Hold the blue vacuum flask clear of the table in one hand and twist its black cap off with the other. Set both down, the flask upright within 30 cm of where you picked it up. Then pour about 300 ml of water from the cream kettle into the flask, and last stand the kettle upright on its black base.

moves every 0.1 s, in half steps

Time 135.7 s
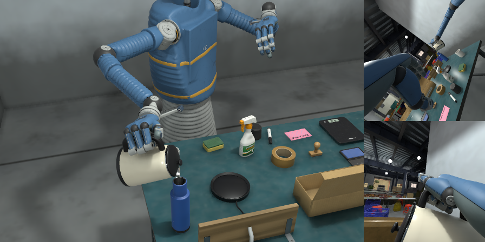C534 R469726520516557419461428442000t606652627i540565593m509568585r478570590e404697682 L611731762515578440541551576095t526486698i537365700m507365700r478364694e639760907

R526478500505498527500r500501498
R526480500508498526500
R524480502508500524500
R524480502508500524500r500501498
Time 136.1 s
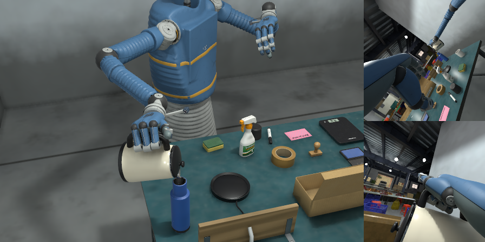C534 R473724519508560420472424441000t606652627i540565593m509568585r478570589e407699680 L611731762515578440541551576095t526486698i537365700m507365700r478364694e639760907

R522482504506500521500
R518482503507500519500
R514486502507500515500r500501498
R513486504506498513500
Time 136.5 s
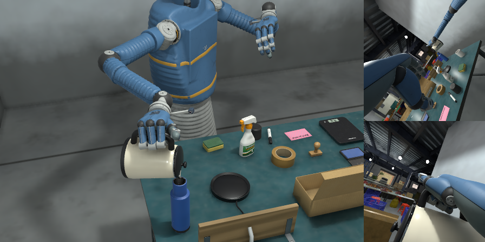C534 R477722519501562421479423440000t606652627i540565593m509568585r478570589e410702678 L611731762515578440541551576095t526486698i537365700m507365700r478364694e639760907

R510488504506498511500
R507488505504498511500r500501498
hold
hold
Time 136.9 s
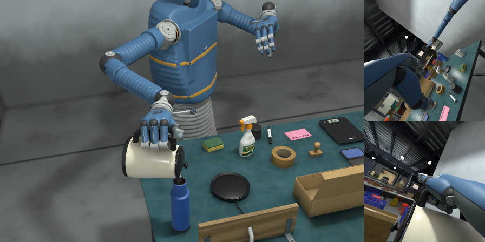C534 R478722519499562421483422439000t606652627i541565593m509568585r478569589e411703677 L611731762515578440541551576095t526486698i537365700m507365700r478364694e639760907

Rr500501498
hold
hold
hold
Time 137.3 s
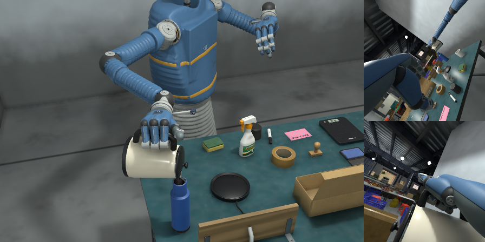C534 R478722519500562421483422439000t606652627i541565593m509568585r478569588e411703677 L611731762515578440541551576095t526486698i537365700m507365700r478364694e639760907

Rr500501498
hold
hold
hold
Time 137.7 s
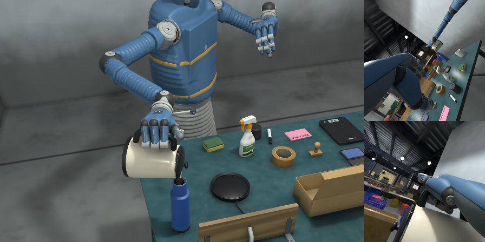C534 R478722519500562421483422439000t606652627i541565593m509568585r478569588e411703677 L611731762515578440541551576095t526486698i537365700m507365700r478364694e639760907

Rr500502498
hold
hold
hold
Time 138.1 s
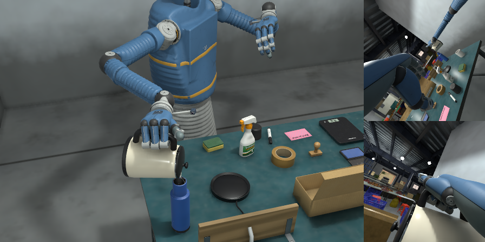C534 R478722519500562421483422439000t606652627i541565593m509568585r478569588e411703677 L611731762515578440541551576095t526486698i537365700m507365700r478364694e639760907

hold
hold
hold
hold
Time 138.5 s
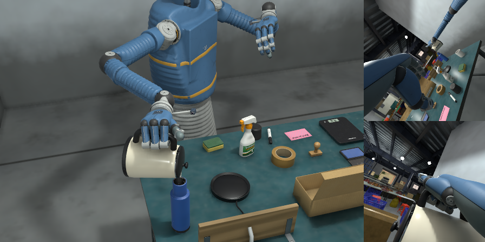C534 R478722519500562421483422439000t606652627i541565593m509568585r478569588e411703677 L611731762515578440541551576095t526486698i537365700m507365700r478364694e639760907

hold
hold
hold
hold
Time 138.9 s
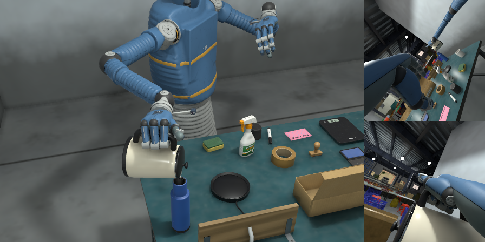C534 R478722519500562421483422439000t606652627i541565593m509568585r478569588e411703677 L611731762515578440541551576095t526486698i537365700m507365700r478364694e639760907

hold
hold
hold
hold
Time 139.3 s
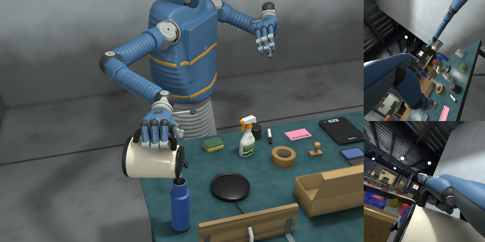C534 R478722519500562421483422439000t606652627i541565593m509568585r478569588e411703677 L611731762515578440541551576095t526486698i537365700m507365700r478364694e639760907

hold
hold
hold
R490492509506500499500
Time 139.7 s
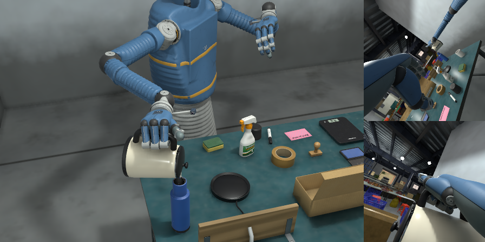C534 R478722519500562421483422439000t606652627i541565593m509568585r478569588e411703677 L611731762515578440541551576095t526486698i537365700m507365700r478364694e639760907

R482496511505500493500
R467500513503498482500
R457504515502498476500e475494516
R451506516501498470500e475490516
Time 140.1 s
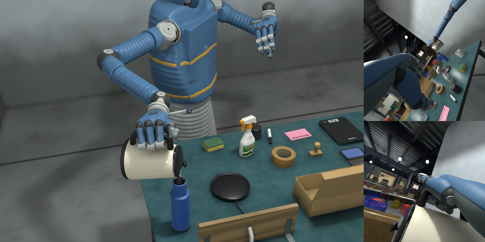C534 R475723520506560420476423440000t606652627i541565593m509568585r478569588e407700680 L611731762514578440541551576095t526486698i537365700m507365700r478364694e639760907

R449510516500498465500
R449514516500500464500
R445518515499500461500
R445518513499502459500
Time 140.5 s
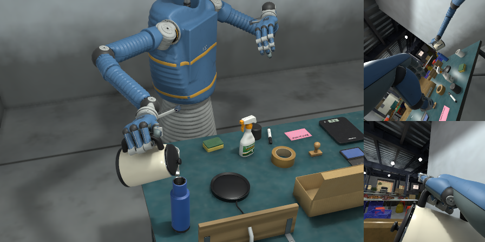C534 R467726521522553418459429443000t606652627i541565593m509568585r478569588e401697684 L611731762514578440541551576095t526486698i537365700m507365700r478364694e639760907

R443520513499502459500
R445524513499502459500
R445524513499502459500e493506503
R449524514500502462500e498506498
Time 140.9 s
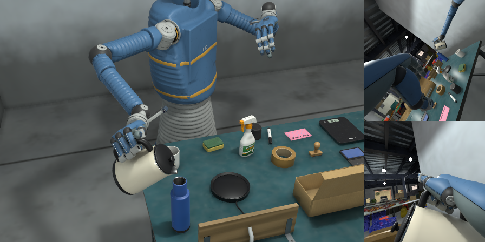C534 R459731523534541416441440446000t606652627i540565593m509568585r478569587e397698687 L611731762514578440541551576095t526486698i537365700m507365700r478364694e639760907

R458522511502502466500e501510496
R470514509504502478500e505506493
Re508504491
hold
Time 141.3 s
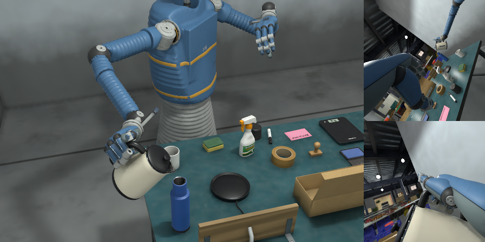C534 R454734524541533415431449448000t606652627i540565593m509568585r478569587e396698688 L611731762514578440541551576095t526486698i537365700m507365700r478364694e639760907

hold
hold
hold
R497492504506500501500
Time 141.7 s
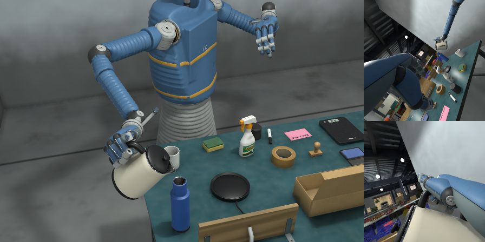C534 R454734524540533415431449448000t606652627i540565593m509568585r478569587e396698688 L611731762515578440541551576095t526486698i537365700m507365700r478364694e639760907

hold
hold
R493494507503500496500
R488500510501500492500
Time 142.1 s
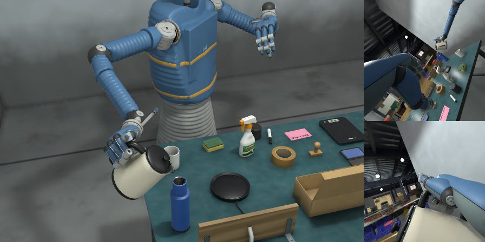C534 R454734524541533415431450448000t606652627i540565593m509568585r478569587e396698688 L611731762515578440541551576095t526486698i537365700m507365700r478364694e639760907

R478508512498500486500
R469514515495500479500
R458522517495502473500i500502499
R456528523493502468500
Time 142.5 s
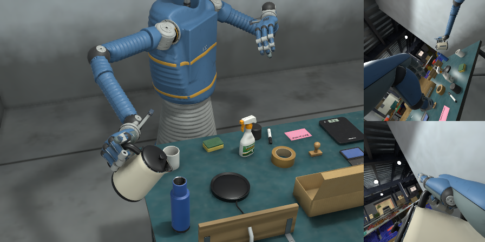C534 R449737525544524413426456450000t606652627i540565593m509568585r478569587e395699688 L611731762514578440541551576095t526486698i537365700m507365700r478364694e639760907

R460528530493500468500t498501500e508510489
R475526540495500471500t493503499
R500520559498498475500t490505498
R526516575501498480500t490505498
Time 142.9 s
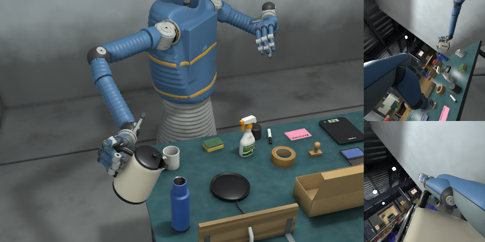C534 R445742531547510412419466453000t600655626i540565594m509568585r478570587e395700689 L611731762515578440541551576095t526486698i537365700m507365700r478364694e639760907

R554510590503496484500t492504499
R573508594504494487500t495502499
R591510585504490487500r500501498e507504493
R604510570505488485500e522512479
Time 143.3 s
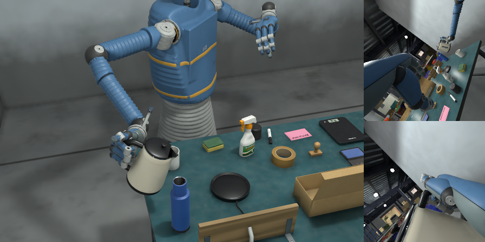C534 R455745547549505413417473451000t592658624i540565594m509568585r478569587e392699691 L611731762515578440541551576095t526486698i537365700m507365700r478364694e639760907

R616512554503486482500t499500500
R624514546503484482500
R629514540503484482500
R631514539503484480500
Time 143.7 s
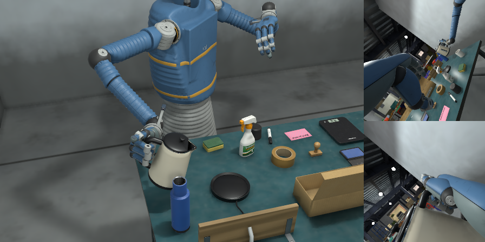C534 R475748555556499417418481446000t591658624i540565594m509568585r478569587e397702687 L611731762514578440541551576095t526486698i537365700m507365700r478364694e639760907

R631512539503486480500
R632514537505486481500t499500500
R628516536505486481500
R628516536503486480500
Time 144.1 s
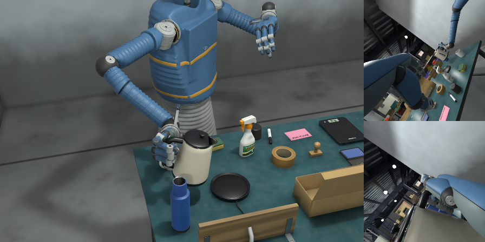C534 R498751561561493421421490439000t591659624i540565594m509568585r478569587e406708679 L611731762515578440541551576095t526486698i537365700m507365700r478364694e639760907

R628516536503486480500
R626516536503488480500
R620518533505488481500
R609524529505488483500
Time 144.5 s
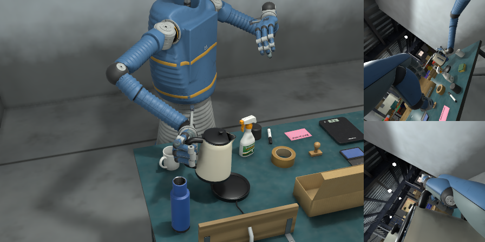C534 R520755567566485426425498434000t590659624i540565594m509568585r478569587e420715672 L611731762515578440541551576095t526486698i537365700m507365700r478364694e639760907

R587536523504490487500
R568548516506494491500t499501500e575548476
R545554508
R532550505
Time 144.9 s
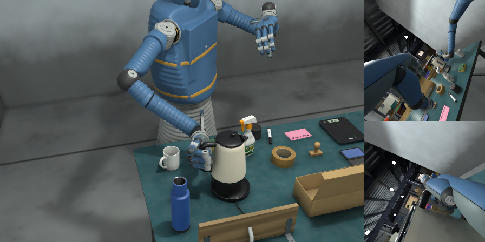C534 R534763570567481429428502431000t590659624i540565594m509568585r478569587e431722668 L611731762515578440541551576095t526486698i537365700m507365700r478364694e639760907

R518538503
R512522502
R506508503
R502498502506500499500
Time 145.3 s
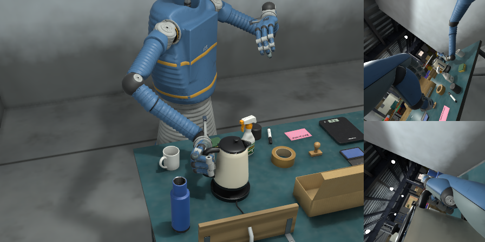C534 R537770570568481429428502431000t590659624i540565594m509568585r478569587e436725667 L611731762515578440541551576095t526486698i537365700m507365700r478364694e639760907

hold
hold
hold
hold
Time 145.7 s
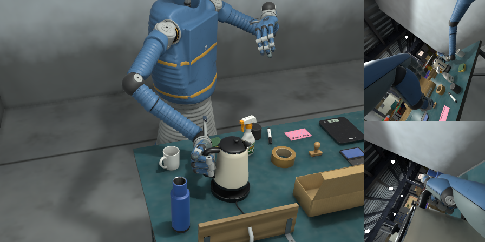C534 R537770570568481429428502431000t590659624i540565594m509568585r478569587e436725667 L611731762515578440541551576095t526486698i537365700m507365700r478364694e639760907

hold
R498492502
hold
hold
